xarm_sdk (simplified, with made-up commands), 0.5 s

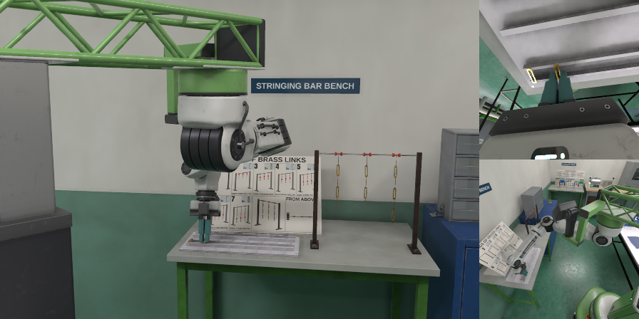R 663 425 853, -20 -16 -97, 63 -78 0, 7. Base. Camera -325 -743 1337, 69 71 -14, 71 -70 0
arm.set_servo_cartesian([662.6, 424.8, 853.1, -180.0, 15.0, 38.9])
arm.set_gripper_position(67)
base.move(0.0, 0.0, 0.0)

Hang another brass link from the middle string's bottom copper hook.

arm.set_servo_cartesian([672.9, 409.6, 889.7, -180.1, 13.9, 38.8])
arm.set_gripper_position(4)
